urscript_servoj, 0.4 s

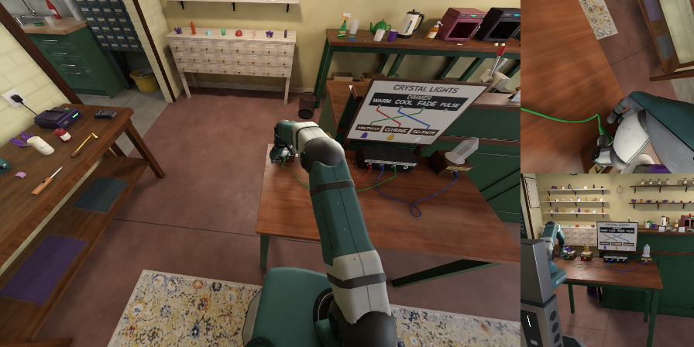R joints -24 59 64 45 -89, 683 236 863, 39 -48 -78, -19 79 -59, 15, tips 17 26 107, 17 68 108, 6 44 67. Torso joints 627. Base. Camera 14 192 1577, 60 16 -78, 25 -97 0
servoj([-0.4130, 1.0339, 1.1086, 0.7791, -1.5582])
rq_move(215)
set_thumb([0.017, 0.026, 0.107])
set_index([0.017, 0.068, 0.108])
set_middle([0.006, 0.044, 0.067])
set_torso([0.627])
set_base([0.000, 0.000, 0.0000])

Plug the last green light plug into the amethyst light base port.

servoj([-0.4351, 0.8299, 1.4194, 0.6781, -1.5588])
rq_move(218)
set_index([0.017, 0.067, 0.108])
set_middle([0.006, 0.044, 0.074])
set_base([0.000, 0.000, 0.0003])
